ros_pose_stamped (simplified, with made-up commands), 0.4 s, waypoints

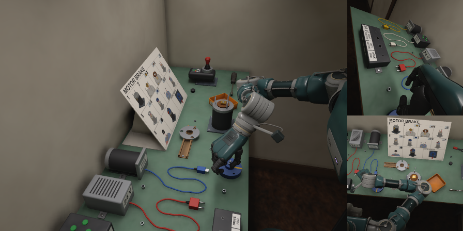R 383 51 84, -1 0 -100, 73 68 0, 13, tips 17 27 107, 17 66 108, 7 43 74, -10 41 66, -22 39 60. Base. Camera 387 577 682, 23 -77 -59, -96 -26 -4
pose: {position: {x: 0.3833, y: 0.0506, z: 0.0842}, orientation: {x: -0.399, y: -0.917, z: 0.000, w: 0.004}}
gripper: {position: 0.0131}
thumb: {thumb_x: 0.0168, thumb_y: 0.0266, thumb_z: 0.1066}
index: {index_x: 0.0173, index_y: 0.0662, index_z: 0.1077}
middle: {middle_x: 0.0066, middle_y: 0.0431, middle_z: 0.0740}
ring: {ring_x: -0.0096, ring_y: 0.0406, ring_z: 0.0658}
little: {little_x: -0.0216, little_y: 0.0392, little_z: 0.0596}
base: {forward: 0.0000, left: 0.0000, turn_left: 0.000}

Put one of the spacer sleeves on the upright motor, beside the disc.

pose: {position: {x: 0.3800, y: 0.0742, z: 0.0305}, orientation: {x: -0.399, y: -0.917, z: -0.006, w: 0.003}}
gripper: {position: 0.0111}
thumb: {thumb_x: 0.0172, thumb_y: 0.0285, thumb_z: 0.1054}
index: {index_x: 0.0176, index_y: 0.0656, index_z: 0.1073}
middle: {middle_x: 0.0065, middle_y: 0.0431, middle_z: 0.0748}
ring: {ring_x: -0.0096, ring_y: 0.0396, ring_z: 0.0658}
little: {little_x: -0.0206, little_y: 0.0392, little_z: 0.0596}
base: {forward: 0.0000, left: 0.0002, turn_left: 0.000}
